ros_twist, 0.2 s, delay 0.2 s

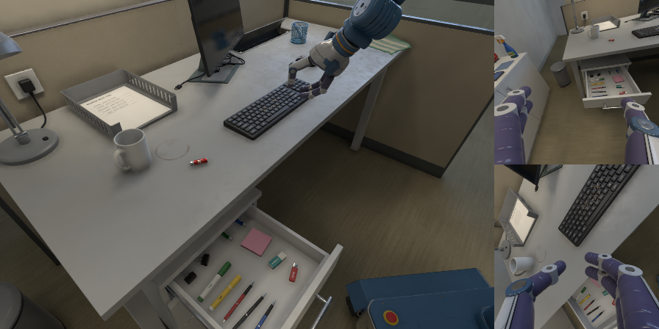R 548 -446 953, 47 -36 -81, -87 0 -50, 27, tips 0 -24 146, 12 20 147, -12 20 147. L 523 236 959, 69 -53 -49, -69 -68 -24, 126, tips 0 75 145, 12 -74 147, -12 -74 147. Camera 740 208 1294, -6 -73 -68, -100 9 0

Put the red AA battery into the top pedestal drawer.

right_twist: {linear: {x: 0.104, y: 0.025, z: -0.003}, angular: {x: -0.49, y: 0.05, z: 0.89}}
right_gripper: {position: 0.019}
right_thumb: {thumb_x: 0.000, thumb_y: -0.004, thumb_z: 0.004}
right_index: {index_x: 0.000, index_y: 0.014, index_z: 0.007}
right_middle: {middle_x: 0.000, middle_y: 0.014, middle_z: 0.007}
left_twist: {linear: {x: 0.000, y: 0.000, z: 0.000}, angular: {x: 0.00, y: 0.00, z: 0.00}}
left_gripper: {position: 0.126}
left_thumb: {thumb_x: 0.000, thumb_y: 0.000, thumb_z: 0.000}
left_index: {index_x: 0.000, index_y: 0.000, index_z: 0.000}
left_middle: {middle_x: 0.000, middle_y: 0.000, middle_z: 0.000}
